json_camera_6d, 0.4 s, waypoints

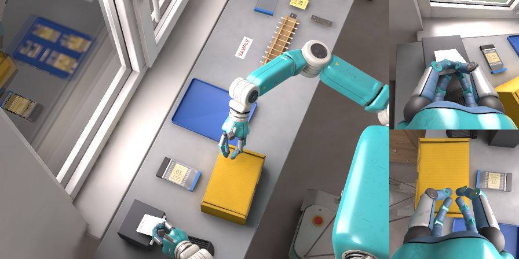R 111 75 1784, -16 87 47, -48 -48 73, 13, tips 0 -13 123, 13 0 123, 0 13 123, -13 0 123. L -106 298 1718, -57 -34 75, 6 -93 -37, 0, tips 0 6 122, 7 0 122, 0 -6 122, -7 0 123. Base. Camera 1808, -3 -40 -92
{"right": {"position": [0.111, 0.075, 1.784], "rotation": [-0.860, 0.105, -0.499, -0.482, -0.484, 0.730], "gripper": 0.013, "thumb": [0.000, -0.013, 0.123], "index": [0.013, 0.000, 0.123], "middle": [0.000, 0.013, 0.123], "ring": [-0.013, 0.000, 0.123]}, "left": {"position": [-0.106, 0.298, 1.718], "rotation": [-0.823, 0.161, -0.545, 0.062, -0.928, -0.368], "gripper": 0.000, "thumb": [0.000, 0.006, 0.122], "index": [0.007, 0.000, 0.122], "middle": [0.000, -0.006, 0.122], "ring": [-0.007, 0.000, 0.123]}, "base": [0.000, 0.000, 0.000]}

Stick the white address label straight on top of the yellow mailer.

{"right": {"position": [0.111, 0.075, 1.784], "rotation": [-0.861, 0.105, -0.498, -0.482, -0.484, 0.731], "gripper": 0.013, "thumb": [0.000, -0.014, 0.123], "index": [0.014, 0.000, 0.123], "middle": [0.000, 0.014, 0.123], "ring": [-0.014, 0.000, 0.123]}, "left": {"position": [-0.075, 0.258, 1.693], "rotation": [-0.827, 0.171, -0.536, 0.037, -0.934, -0.356], "gripper": 0.000, "thumb": [0.000, -0.002, 0.117], "index": [-0.006, 0.000, 0.114], "middle": [0.000, 0.006, 0.115], "ring": [0.004, 0.000, 0.116]}, "base": [0.000, 0.000, 0.000]}
